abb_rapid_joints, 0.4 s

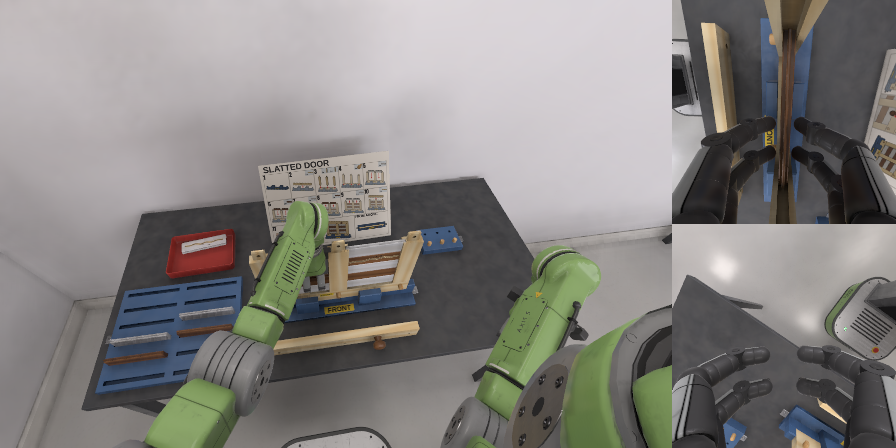R joints 46 -29 57 80 123 135 -43, 300 -463 918, -5 -11 -99, -58 82 -6, 25, tips 18 -20 131, 18 20 131, -18 20 130, -18 -20 131. L joints -26 9 43 42 142 115 -12, 524 -13 878, 1 0 -100, 100 1 1, 19, tips 18 18 146, 18 -17 146, -18 -17 146, -18 17 146. Torso joints 799. Base. Head -9 52. Camera 108 -13 1639, 61 -9 -78, -15 -99 0
T_ROB_R: MoveAbsJ [45.8,-28.5,56.8,80.2,123.3,134.5,-42.8], vmax, fine, tool0;
T_ROB_R: g_MoveTo 24.7;
T_ROB_R: Set_thumb [18.4,-20.3,130.7];
T_ROB_R: Set_index [18.4,20.4,130.6];
T_ROB_R: Set_middle [-18.4,20.0,130.5];
T_ROB_R: Set_ring [-18.4,-20.1,130.5];
T_ROB_L: MoveAbsJ [-25.5,8.9,43.4,41.8,141.5,115.0,-12.2], vmax, fine, tool0;
T_ROB_L: g_MoveTo 18.7;
T_ROB_L: Set_thumb [18.4,17.8,146.1];
T_ROB_L: Set_index [18.4,-16.9,146.2];
T_ROB_L: Set_middle [-18.4,-16.6,146.0];
T_ROB_L: Set_ring [-18.4,16.8,146.4];
Set_torso [799.0];
Set_base [0.0,0.0,0.0];
Set_head [-8.6,51.6];

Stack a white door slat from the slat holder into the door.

T_ROB_R: g_MoveTo 24.6;
T_ROB_R: Set_thumb [18.4,-20.5,130.2];
T_ROB_R: Set_index [18.4,20.3,130.6];
T_ROB_R: Set_middle [-18.4,19.3,130.5];
T_ROB_R: Set_ring [-18.4,-20.3,130.6];
T_ROB_L: MoveAbsJ [-25.5,8.1,45.9,42.2,139.9,118.0,-13.9], vmax, fine, tool0;
T_ROB_L: g_MoveTo 20.0;
T_ROB_L: Set_thumb [18.4,18.4,146.0];
T_ROB_L: Set_index [18.4,-18.5,146.1];
T_ROB_L: Set_middle [-18.4,-18.0,145.9];
T_ROB_L: Set_ring [-18.4,18.0,146.3];
Set_base [-0.1,-0.1,0.0];
